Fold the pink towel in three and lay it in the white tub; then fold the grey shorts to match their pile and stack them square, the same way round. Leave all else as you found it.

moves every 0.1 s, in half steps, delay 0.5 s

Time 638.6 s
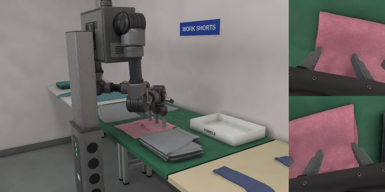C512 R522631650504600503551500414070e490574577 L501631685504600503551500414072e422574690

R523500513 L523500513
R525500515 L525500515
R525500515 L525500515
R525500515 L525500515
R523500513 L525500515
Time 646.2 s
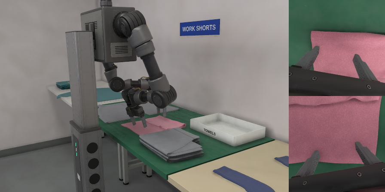C512 R490628646524596516574492433082e522567574 L523626698501600500535499406078e448570688

L490500501500508500500e482504499
L498500500e479504509
R502500500500500500500 Le475504513
Le479504513
Le481504513
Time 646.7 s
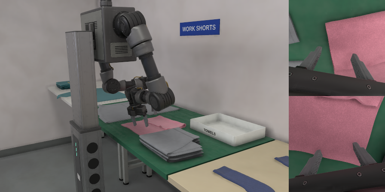C512 R492627640519597513586490450076e517568564 L511624702500600500513500401073e441572683

R500500496500496500494 L496498498500504500496
R505498488496486502500 L482498495500516500500
R507498478492478502489 L466498492500528500492e467504488
R509496474490474501500 L457498488500534500500
R509496474492472502494 L453496485500534500496
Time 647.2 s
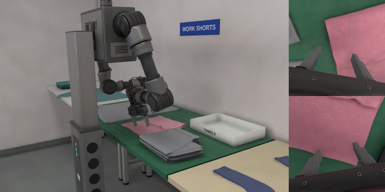C512 R492627640519597513587490451076e517568563 L511624702500600500511500401073e437573685

R509498476492470504500 L453498483500534500500
R509500476490470501495 L453498483500536500496
R507500478490472501500 L451500481500536500500
R507500482492472502497 L451498479500536500496
R505500484494472504500 L451500477500534500500
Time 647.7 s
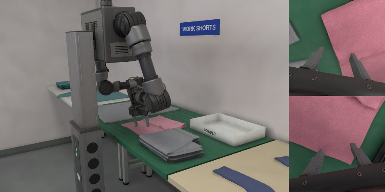C512 R494626636516598511593489465060e511569556 L504624701500600500493500400061e429573682

R505500486494470504497 L453500475500534500496
R503502486494470504500 L453500473500534500500
R505504488496472504497 L456500472500534500497
R505504488496474504500 L456504470500534500500
R505504488496474504497 L454506467500532500496
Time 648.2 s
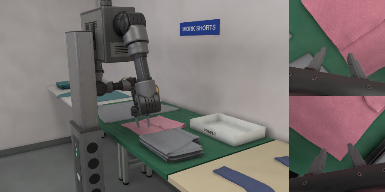C512 R495626631511599507599490490051e500569550 L493623696500600500464500407053e419573676

R503504490496474504500 L454508465500532500500
R503506490496474504497 L456510464500530500500
R500508492496476504500 L460514464500530500500
R502508492496476504500 L462516468500528500495
R502508494496478504500 L465516472500528500500
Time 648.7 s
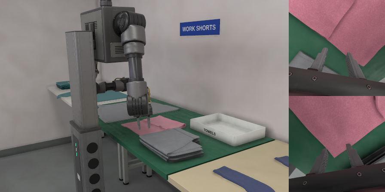C512 R496627627506600505599494514042e488570547 L482624689501600500439500421042e408572672

R502508494496478502497 L469518476500524500500
R500512494496480502500 L473522478500518500500
R500518494498482502500 L477528483500512502500
R500528496498486502500 L481534485498508502500
R500530496500488500500 L485532489498504500500
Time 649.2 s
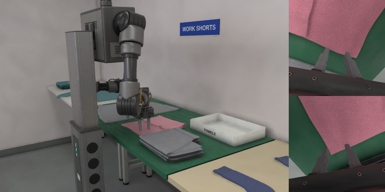C512 R497628625501600502594498535039e479570549 L471626681501600500421501438037e397570676

R502520498 L490522495
R500508498
hold
R498500500500500500500
R500500500
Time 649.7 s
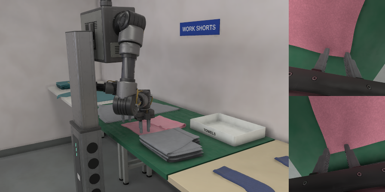C512 R497632624499600500588501548036e477570550 L466632677500600500414500448037e394570685

hold
R500502500 L500502500
R498504500 L498506498
R498506498 L496508498
R498508498 L494510498
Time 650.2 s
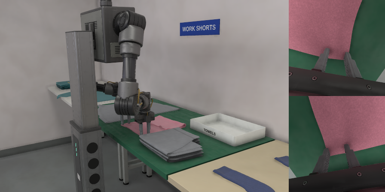C512 R497635624500600500586500550036e479570549 L465635676501600500414500449037e393570691

L496508498
hold
hold
R498504498500500500494 L498506500500502502493
R500504500
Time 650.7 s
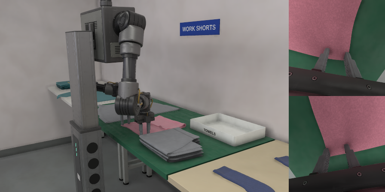C512 R497635624500600500586500550036e480570549 L465635676501600500414501449037e394570694

R502504500498500500490 L500504500500500502490
R504504502 L502504502500500500500
R504504502500500500495 L504506504500500500494
R506504502 L504506504
R506504502500500500496 L504506504500500500496
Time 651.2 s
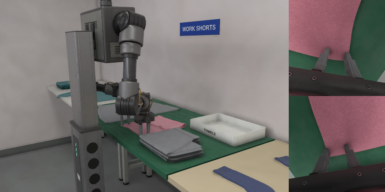C512 R497636624500600501586500550031e480570549 L464636676501600500414500449030e394570694

R506504502 L504504504
R506504502498500502495 L506504504500500502495
R506504502 L506506504
R506504502500500500496 L506506504500500500496
L504504504
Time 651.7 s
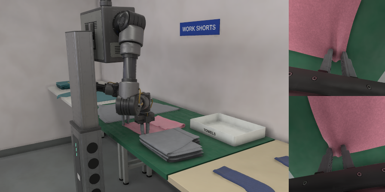C512 R497636624500600501586499550018e480570549 L465636676501600500414501449018e394570694

R506504500500500500497 L504504504500500500497
R508504502 L506504506
L506504506
R506504500 L506506506
R506504500
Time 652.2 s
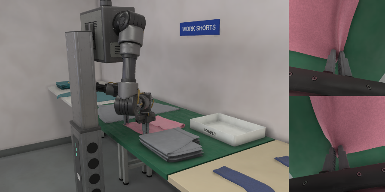C512 R498636625500600501586500550009e479570551 L466636677501600500414501449008e395570692

R506506502498500500490 L504504504500500500490
R504504500
R504504500
hold
hold
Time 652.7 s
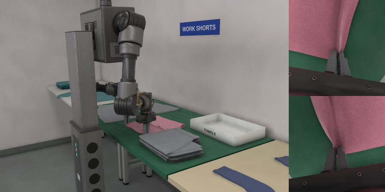C512 R499636625500600501586500550005e478570552 L467636677501600500414500449005e396570691

R506492502500500498500 L508492506502498502500
R512478505 L512478509
R518464507 L516464509502500502500
R518458509 L516458509
R519456511 L519454513
R523454513 L521454515
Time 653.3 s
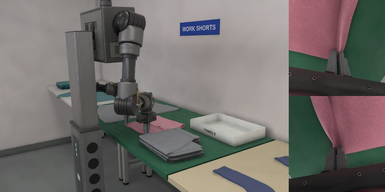C512 R499636625499600500586501550004e478571552 L467636677501600499414500449004e396570691

R529454516 L529454520
R533454520 L533456520
R537458522 L537456522
R541460522 L537460524e545504484
R545464524 L541464526e544508504
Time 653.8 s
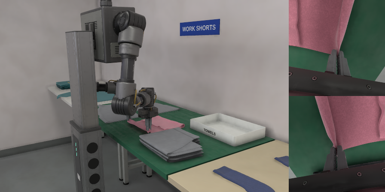C512 R503627628500600500586500550004e474571557 L471627680500600500414500449004e400570671

R546468529 L544470528e543510520
R548476529 L548476531e544510528
R550484529 L548484531
R552492529 L550492529e546508535
R552498531 L550498529e544508540
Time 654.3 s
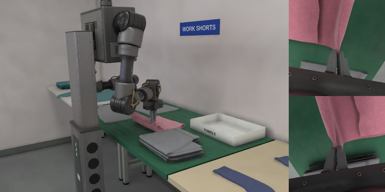C512 R512616633500600500586500550004e474573568 L479616684500600500414500449004e410570664

R550508529 L548508531
R548514529 L546516531
R547522527 L543522528
R545526524 L541526526
R539532522 L537532524
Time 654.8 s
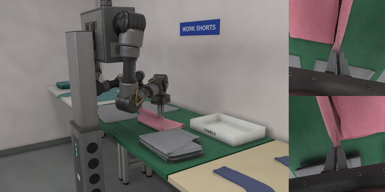C512 R524612640500600500586500550004e481574579 L491612691499600500414500449004e422572671

R535536520 L533536522
R531538518 L529538518
R527540514 L525540517
R523540511 L521540515
R520538509 L517540511
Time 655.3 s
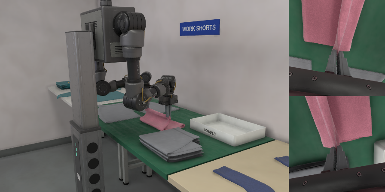C512 R535616646500600500586500550004e489573586 L502616698499600500414499449004e431573679

R516536507 L514536509
R512532505 L510534509
R508522502
L502510502
hold
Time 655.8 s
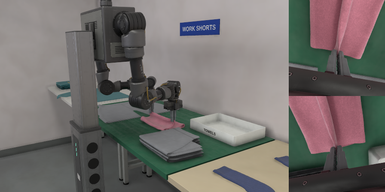C512 R542626650500600500586500550004e495573589 L509626702499600500414499449004e435573687

hold
hold
R504500500500498500514 L500500502500500500514
R508500502500498500520 L506500504500500500520
R510500505 L510500507
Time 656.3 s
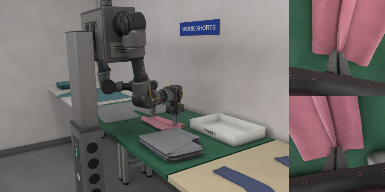C512 R544631652500600500586500550004e497572590 L511631703500600500414500449004e436573690

R512500507 L514500507
R516500509 L516500509
R519502511 L521500511
R525500515 L527500516
R529498518 L529498518
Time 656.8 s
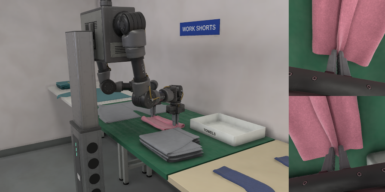C512 R545631652500600500586500551024e498572591 L511631704500600500414500449018e437573690

R531494520 L531494520
R529494520500500500505 L531494518500500500505
R531490520 L531490518
R531490518500500498506 L531490518
R529488516 L529488518
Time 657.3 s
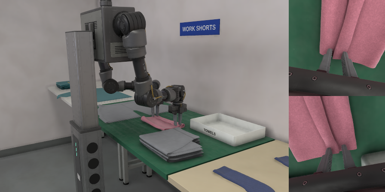C512 R550631655500600500586500551024e503571595 L516631707500600500414500449024e442571693

R527484516500502500510 L527484516500498498511
R517474511500508500500 L517474511500490500500
R508464506500518500510 L508464504502482500510
R494460498500528500500 L494458496502474500500
R484462491500532500500 L485462489500470500500
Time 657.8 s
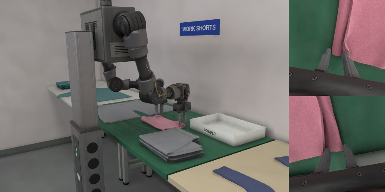C512 R557629659500600500586500551030e509568600 L524629711500600500414500449029e450569696

R484474491500522500500 L486474491500478500500
L492490496500488500500
hold
L502502502
hold
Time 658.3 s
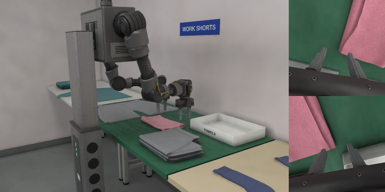C512 R560622661500600500592500539050e508568601 L526622712500600501421500438050e451569694

hold
R494500498500508500500 L496498496500492500500
R490500497500516498500 L492498492500484498500
R488500495502520498500 L491500489500478498500
R486500495502522498504 L489500489500476498500
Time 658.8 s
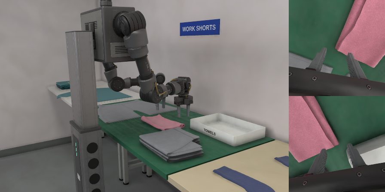C512 R558620660500600500594500533050e508568601 L525620712500600500426500432050e450569693

R484500495502526500500 L489500487500474498500
R482500495502528498500 L489500485500472498500
R482500495502528498500 L489500485500470496500
R482500495502530498500 L489500485500468496505
R482500495502532500500 L487502485500466496500
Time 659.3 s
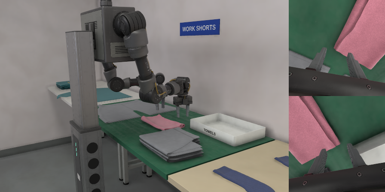C512 R556620659501600501597499523050e506569599 L524620710501600501434501425050e448570692

R480502495502532498500 L489500487500466498500
R482502497502532498500 L487502485500464498500
R482502497502532498500 L489500485500464496500
R482500495502534498500 L487500485500464496500
R480500495502536498500 L487500485500464496500
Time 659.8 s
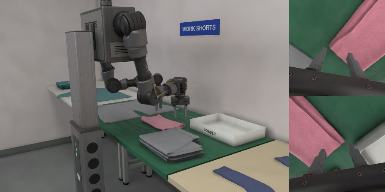C512 R552620658503600502600497499054e503570596 L521620707503600501454503411050e443571691

R480500495504534498500 L487502485500464498500
R480500497504534498500 L489502485500464496503
R482504497504534498500 L489502485498464496500
R482506499504534500500 L489504485498464496500
R480508499504534500500 L489506485498464496496
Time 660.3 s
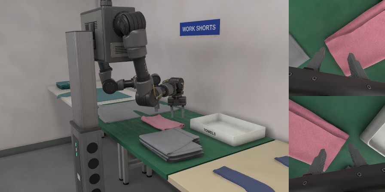C512 R548620657505600503596496472054e502572591 L518620704505600503483504401055e438572691

R480508499504532498500 L489508485498464496500
R482510499504532498500 L489510485498466496500
R486512497504530498500 L491512487498468496500
R488514497504528498500 L493514490500470496500
R488516497504526498500 L492516492500470496500
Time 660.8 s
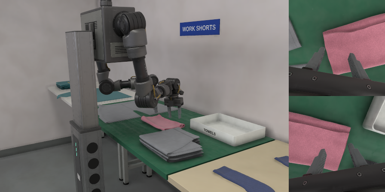C512 R543621657507600504584497445054e500572588 L515620700507600504514503401058e433573692

R490520497504524498500 L494520494500474496500
R492524498504520500500 L494524496498478496500
R496532498504516498500 L494532498500484496500
R498536498502512498500 L496538498500488496500
R498528498 L498530498
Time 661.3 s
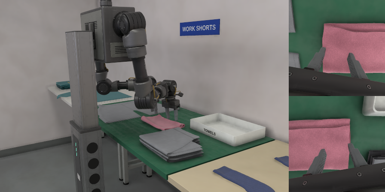C512 R540623656510599505567497426054e500573584 L513623697509599506540501409054e430573694

hold
hold
hold
R500502500 L500502500
R500506500 L500506502
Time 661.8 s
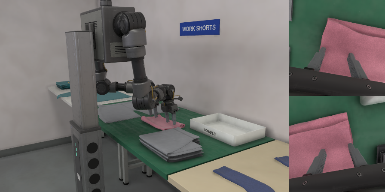C512 R538631656512599506555499417054e497573584 L511631696512599507554500416054e428574694

R500510500 L500510502
R500510500 L502510500
R500508500500500500497 L500508500
R500504500500500500496 L500504500
R500502500500500500509 L500502500
hold
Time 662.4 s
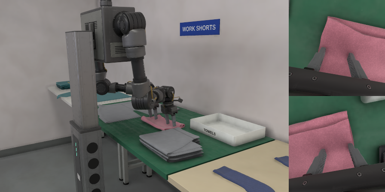C512 R538632656512599506555499417054e496573584 L512632696512599507554500416054e428574694

hold
hold
hold
hold
R502502500 L500502500
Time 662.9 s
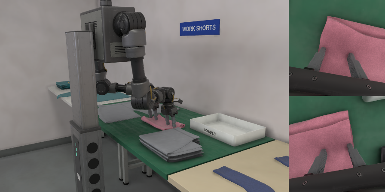C512 R538633656512599506555499417051e496573585 L512633696512599507554500416054e428574694

R502504500 L500504500
hold
R500504500 L502504500
R500504500 L502504500
R502506500 L502506500
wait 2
R500504502500500500495 L502504500500500500494
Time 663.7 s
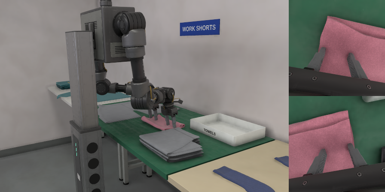C512 R538634656512599506555499417053e496573585 L512634696512599507554500416054e428574693

R500506504 L502506498
R498506504500500500490 L504506496500500500490
R498506506500500500490
R498506504500502500495 L502504496500498500494
L502506496
R498506502500500500495 L504506496500500500495
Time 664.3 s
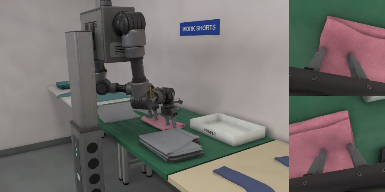C512 R538634656512599507555499417053e495573585 L512634696512599507554500416054e428574693

R498506504 L504506496
R498506504498500500494 L504506496500500500494
R496506506
R498506504498500500495 L502508498500500500495
R496506506 L502506496
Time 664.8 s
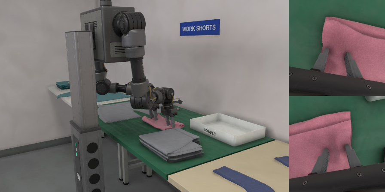C512 R538634657512599507555499416036e495573586 L512634695512599507555500416036e429573693

R498506504500500500494 L502506496500500500495
R498506506 L502508494
R498508504500500500495 L502508496500500502493
R498506504 L502506494
R498506502500500502490 L502506496500500500491
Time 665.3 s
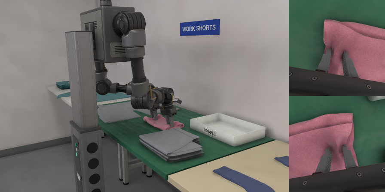C512 R537634658512599507555499417027e496573587 L513634694512599507555499416027e430573693

hold
L500508502
R500508500498500500500
R500506500498500500493 L500506502500500502493
hold
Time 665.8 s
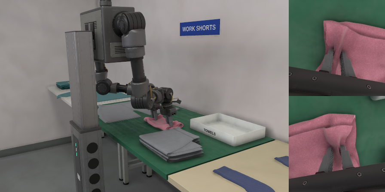C512 R536634659513599507555499417015e496573587 L514634693512599508555500416014e430573693

R500508500500500500494 L498508502500500502494
R500508500500500500494 L498508502500500500494
R500506498500500500494 L498508502500500500495
hold
hold
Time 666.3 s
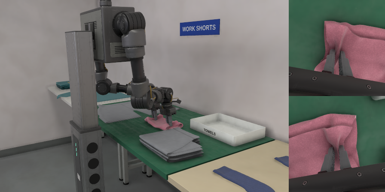C512 R536634659512599507555499417012e496573587 L514634693513599507555499416011e431573693

hold
hold
R502502500 L498500504
R502494498 L498492504
R502484498498502502500 L498484504500502502500
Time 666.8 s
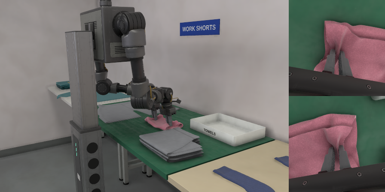C512 R536634659512599508555500417012e495573587 L514634693513599507555499416010e430573693

R502478498 L500478504
R502472500 L500472504
R504470498498502500500 L502470504502500502500
R506466498 L502466506
R506466498 L506466508
R508466500500502500500 L506466508502502502500
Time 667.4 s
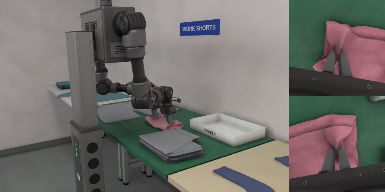C512 R536631659512599507555500416010e497573587 L514631693513599506554499416009e430573693

R510466501 L508466508
R512466503500504498500 L510466509502502500500
R514468503 L513468511502502498500
R518470505500504498500 L517470513502504498500
R522472507500504498500 L519472513
